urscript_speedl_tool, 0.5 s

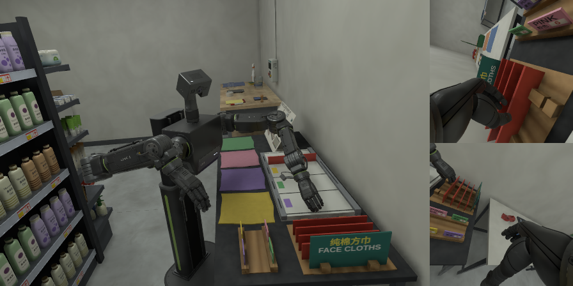R -110 465 706, 0 100 0, 85 0 -52, 81, tips 13 -10 103, 18 89 104, 3 90 105, -11 90 102, -24 88 86. L 333 673 909, 45 89 -9, 20 0 98, 15, tips 13 -25 105, 18 -53 106, 3 -53 105, -11 -53 102, -24 -55 92. Base. Camera 782, -4 37 93, 100 10 0

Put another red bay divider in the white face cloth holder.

speedl(in_tool([0.000, 0.000, 0.000, 0.00, 0.00, 0.00]), a=5) # right
rq_move(0) # right
set_thumb([0.000, 0.000, 0.000]) # right
set_index([0.000, 0.000, 0.000]) # right
set_middle([0.000, 0.000, 0.000]) # right
set_ring([0.000, 0.000, 0.000]) # right
set_little([0.000, 0.000, 0.000]) # right
speedl(in_tool([0.003, -0.027, 0.018, 0.00, 0.00, 0.00]), a=5) # left
rq_move(208) # left
set_thumb([0.000, 0.000, 0.000]) # left
set_index([0.000, 0.000, 0.000]) # left
set_middle([0.000, 0.000, 0.000]) # left
set_ring([0.000, 0.000, 0.000]) # left
set_little([0.000, 0.000, 0.000]) # left
set_base([0.000, 0.000, 0.000])
